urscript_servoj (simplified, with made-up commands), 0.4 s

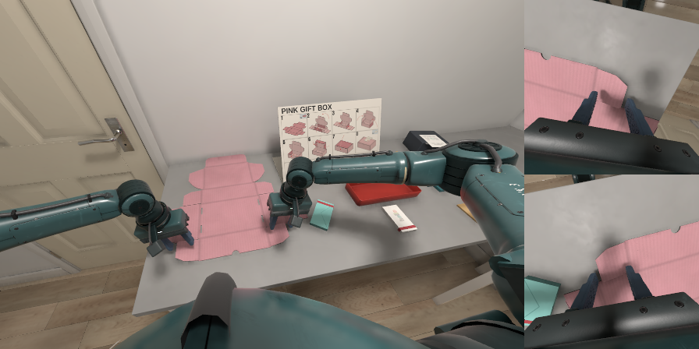R joints 76 43 -99 106 79 -67 64, 416 -139 45, -1 15 -99, 0 99 15, 50. L joints 74 46 -98 107 78 -67 62, 413 160 43, 0 -15 -99, 0 99 -15, 50. Torso joints 472. Base. Head -11 43. Camera 110 -16 555, 72 -14 -68, -20 -98 0
right: servoj([1.3187, 0.7489, -1.7339, 1.8435, 1.3733, -1.1678, 1.1228])
right: rq_move(139)
left: servoj([1.2986, 0.8087, -1.7172, 1.8661, 1.3552, -1.1732, 1.0819])
left: rq_move(140)
set_torso([0.472])
set_base([0.000, 0.000, 0.0000])
set_head([-0.1992, 0.7518])

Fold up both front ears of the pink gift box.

right: servoj([1.2666, 0.7384, -1.7394, 1.8043, 1.3506, -1.1088, 1.1061])
left: servoj([1.2681, 0.7967, -1.7505, 1.8307, 1.3364, -1.0960, 1.0671])
set_base([0.000, 0.000, -0.0001])
